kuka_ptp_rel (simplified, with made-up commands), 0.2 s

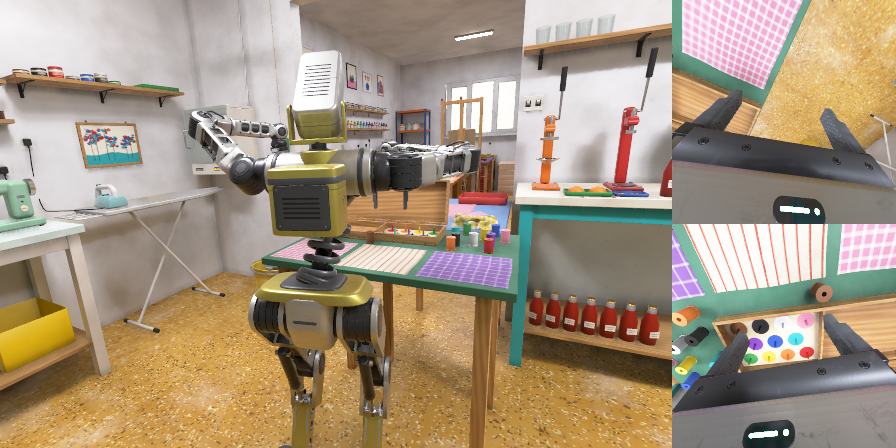R joints 92 39 -84 102 -88 96 -108, 442 -143 153, 2 1 -100, 14 99 1, 104. L joints -34 130 42 104 121 -83 38, 413 280 243, 0 0 -100, 0 100 0, 110. Torso joints 365. Base. Camera -854 -284 399, 94 26 -23, 26 -97 -5

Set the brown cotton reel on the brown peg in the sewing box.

R: PTP_REL {A1 -0.54, A2 0.33, A3 0.16, A4 1.08, A5 -1.07, A6 -1.51, A7 8.18}
